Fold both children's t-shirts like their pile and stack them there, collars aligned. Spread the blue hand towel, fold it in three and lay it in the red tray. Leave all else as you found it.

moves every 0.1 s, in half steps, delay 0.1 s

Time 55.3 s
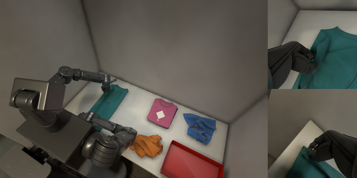C552 R395761371487599508414485548000t513542601i519548606m502547605r490541603l477543592e489719327 L440757443518595474556468424000t514465603i518451605m504453605r489457603l476455591e384670410

L512522493
R504506495 L504510495
hold
hold
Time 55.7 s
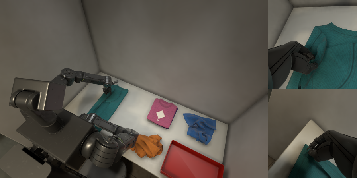C552 R396763371485598509414483548000t513542601i519548606m502547605r490541603l477543592e490720324 L442762442519594472554466423000t514465603i518451605m504453605r489457603l476455591e386674409

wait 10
L506500494501500502500
R503500498 L513500490505500504500
R505502497 L518500487509500506500
Rt504523485 L519500486513500509500t500491496
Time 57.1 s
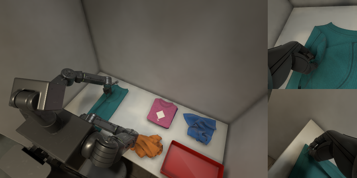C552 R396763370485598509414483548000t513542601i519548606m502547605r490541603l477543592e491720324 L443762441519594473554467422000t514465603i518451605m504453605r489457603l476455591e387674409

R504502495t503516491i498483493m502492497r500501500l499501500 L516498488513500509500t500492497i500508497
R502502496499500498500t501501499i498493497m501498499r500505500l499505500 L509498492511500507500t500493498i500507498m500501500
Rt499488503i497501499m501502500r500507500l500508500 L504498495509500506500t499496499i500505499m500500499r500498500l500499500
R501500497498500497500t498488504i495501500r500507500l500505500 L502496496508500505500t499503500i500501499m500498500r500494500l500495501
